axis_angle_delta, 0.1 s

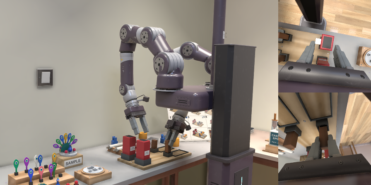R 218 -15 82, 0 53 -85, -100 0 0, 22. L 240 164 169, -49 0 -87, 0 100 0, 53. Base. Camera -815 1225 509, 71 -70 -10, -70 -71 2

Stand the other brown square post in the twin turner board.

right position: 0.0 -0.1 -0.9; rotation: -0.59 -0.54 0.60 0.8; gripper: 0.0
left position: 0.0 0.0 0.0
base: 0.0 0.0 0.0
